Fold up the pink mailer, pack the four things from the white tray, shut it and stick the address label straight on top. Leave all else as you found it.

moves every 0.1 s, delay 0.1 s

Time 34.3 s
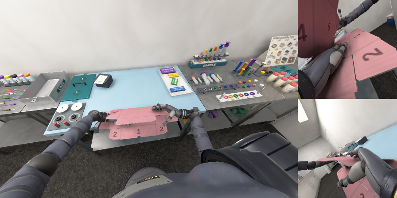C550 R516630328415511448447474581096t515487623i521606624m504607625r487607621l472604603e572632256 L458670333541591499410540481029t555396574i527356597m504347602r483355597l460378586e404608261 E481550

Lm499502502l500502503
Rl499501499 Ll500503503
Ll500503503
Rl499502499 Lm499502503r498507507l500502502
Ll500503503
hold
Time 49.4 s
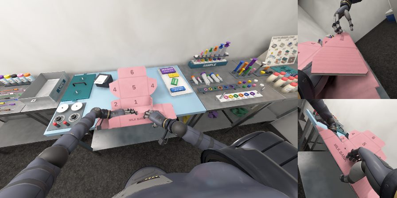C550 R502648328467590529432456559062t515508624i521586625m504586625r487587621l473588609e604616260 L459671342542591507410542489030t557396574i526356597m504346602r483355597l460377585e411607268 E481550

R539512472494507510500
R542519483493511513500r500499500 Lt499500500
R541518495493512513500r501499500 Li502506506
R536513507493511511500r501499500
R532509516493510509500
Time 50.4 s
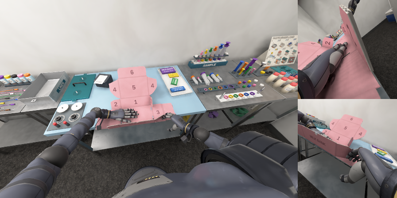C550 R529653328449584517464461585062t515508624i521586625m504585625r488586621l473588609e618601247 L459671342542591507410542489030t556396574i527357597m504347602r483355597l460377585e411607268 E481550

R470482510482505494500
R468484502485503494500
R467488498489501495500i500502500 Lr499501502
R468493493493500497500
R470499486497499497500
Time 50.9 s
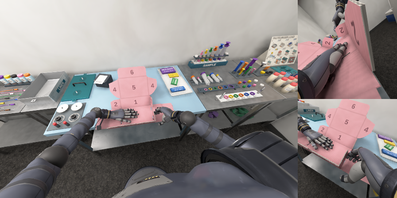C550 R514645332457590496470490595062t515508624i521585625m504585625r488586621l473588609e606614263 L459671342542591507410542489030t556396574i527357597m505346602r482355597l460377585e411607268 E481550

R475503477500499495500 Lr500504504
R482504470502500491500 Lr500505505
R490504475501500490500 Lr500504504
R496502488 Li502506507r500501500
R499501498 Lm502506506
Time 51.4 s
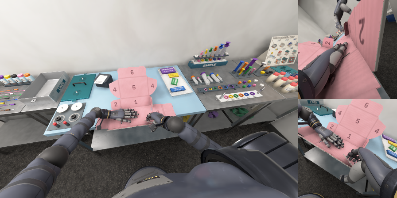C550 R503646321468595495469495595063t515508624i521587625m504585625r488586621l473588609e594623261 L459671342542591508410542489029t556396574i527357597m505347602r482356598l460377585e411607268 E481550

hold
R500500500500500500500 Li501506506
R500500500i500498501 Li501505505
Lm502506507r500500501
R506498511500500504500 Li501506506
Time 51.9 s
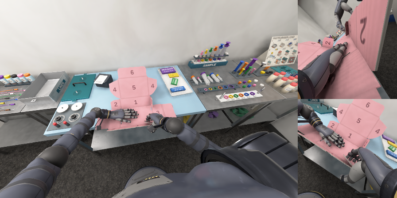C550 R503646320470595495469495595063t515508624i521587625m504585625r488586621l473588609e593623261 L459671341542590507410543490030t556396574i527356597m505347602r482356597l460377585e411607268 E481550

R516493529499500510500 Lm501506507r500502502
R529491536500500511500 Lr500502502
R540492529502499507500i500500499
R541496518509496503500
R534499512518493502500 Li500506507
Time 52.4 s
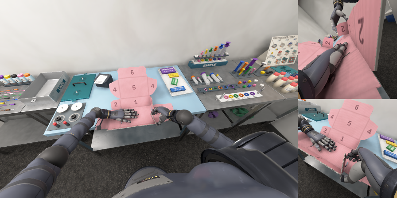C550 R514642332458591495469491595062t515508624i521585626m504585625r488586621l473588609e606614264 L459671341542590507410543490030t556396574i527357597m505346602r482355597l460377585e411607268 E481550

R527503507524492502500
R523506504526492503500
R520511499526494505500 Li500506506
R517517494526498508500 Lm501506506
R515523488526501510500
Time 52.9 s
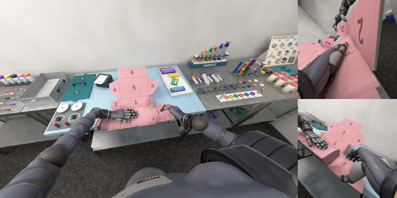C550 R528644337452584525459453578062t515508624i521585625m504586625r488586621l473588609e619601252 L459671341542590507410543490030t556396574i527356597m505346602r482355597l460377585e411607268 E481550

R513525485525502511500
R512526484525502511500 Lm501506506
R512527484526502512500 Li501506506r501501501
R512527485526502512500
R511526486525502511500
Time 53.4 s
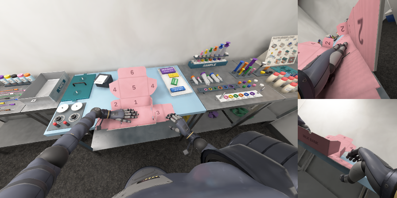C550 R536656330440552560474416547062t515508624i521585625m504586625r488586621l473588609e606611234 L459671341542590507410543490029t556396574i526357597m504347602r482355598l460377585e411607268 E481550

R510528489523501510500
R508532493519501509500
R504531503514500506500
R499525516 Lr501501502
R496515526501500501500
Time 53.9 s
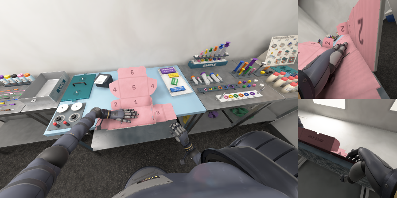C550 R541671325436515575490401511062t515508624i521585625m504586625r488586621l473588609e587626244 L459671341542590508410542490029t556396574i527357597m504347602r482355597l460377585e411607268 E481550

R496503528 Lr501501501
R498492522498500499500 Lr501500501
R500482512496500499500
R501476503495500499500
R500473500493500498500
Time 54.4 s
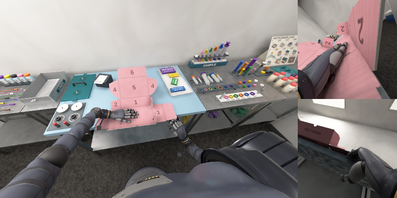C550 R539671336436516575490401513062t515508624i521585625m504585625r488586621l473588609e585628252 L459671341542590507410543490030t556396574i527357597m504347602r483355597l460377585e411607268 E481550

R500473501491500497500 Lr500502502
R498473500489499496500
R495471501486498495500 Lm502506507
R492467503483498494500m499501500 Lr500501500
R488465506481497493500
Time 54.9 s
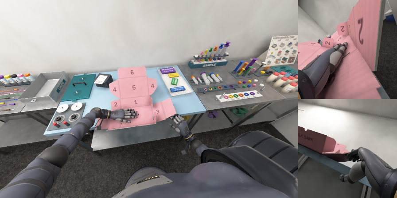C550 R539657336436534569483406531062t515508624i521584625m504585625r488586621l473588609e600618240 L459671341542590507410543490029t556396574i527357597m504347602r483355598l460377585e411607268 E481550

R485464508480497493500i500502500
R482465509479497494500 Lr500502502
R479467510479497495500m501500500
R477470510479498496500i501502500
R475472510478500496500 Lr500502502
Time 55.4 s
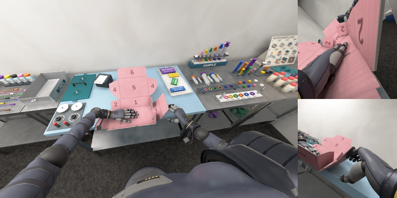C550 R530640339439564547471427562062t515508624i521585625m504586625r488586621l473588609e614605243 L459671341542590507410543490030t556396574i527357597m504346602r483356597l460377585e411607268 E481550

R473474510477503496500 Lm501506506
R471477510477505496500 Lr499502503
R469480509478506496500i500502500e477523541
R467483508479507496500
R473488506483506496500 Lr500500501
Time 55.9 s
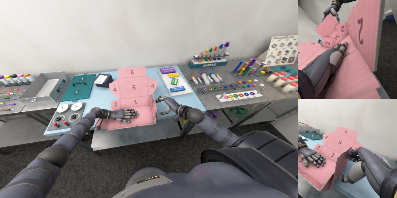C550 R516627343445581519472460587063t515508624i521585625m504586625r488586621l473588609e610610262 L459671341542590508410543490029t556396574i527357597m504347602r482356598l460377585e411607268 E481550

R486494503491503498500
hold
Lr499500500
Lr500501501
hold
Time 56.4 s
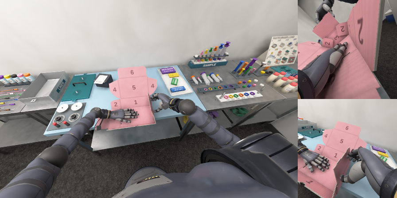C550 R509623344448585510476475594063t515508624i521587625m504586625r488586621l473588609e602616272 L459671341542591508410542490029t556396574i527357597m504347602r482355598l460377585e411607268 E481550

R501500501499500499500t500502500i500497500m500498500r500498500l500498500 Lr500501500
R516492502495503497500t500506500m500499500 Lr500500499
R530482504490506493500t501513499i500494500m500497499
R516474501491503487500t501519498i500491500m500495499e499486537 Li501506507m501506507r500501501
R490471496494497481500t500496500i500499500m500499500e475493559 Lr500500501
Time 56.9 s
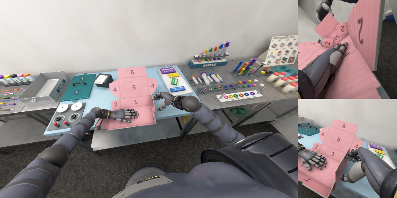C550 R516620344453588506479483596055t515514624i521584625m504584625r488584621l473586609e605612275 L459671341542590507410542490030t556396574i527357597m504347602r482355597l460377585e411607268 E481550

R472484487495495481500
R465504478494496485500t500487501i500504500
R465520472493497488500 Li501505506m501505506r500499499
R468526471493498490500t500499500 Lr500500499
R472533473496499493500 Li500506507m501505505
